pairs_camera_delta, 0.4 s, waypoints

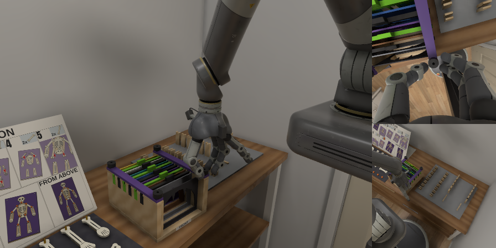R 61 128 840, -1 93 36, 85 -19 49, 26, tips 0 -26 176, 30 24 178, 0 23 178, -30 124 157. Base. Camera 559, 4 -94 -35

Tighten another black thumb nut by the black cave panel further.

position x=+0 y=+0 z=+0 grip=-11 thumb thumb_x=+0 thumb_y=+6 thumb_z=+0 index index_x=+0 index_y=-5 index_z=+0 middle middle_x=+0 middle_y=-5 middle_z=+0 ring ring_x=+0 ring_y=+0 ring_z=+0 | base forward=+0 left=+0 turn_left=+0.0
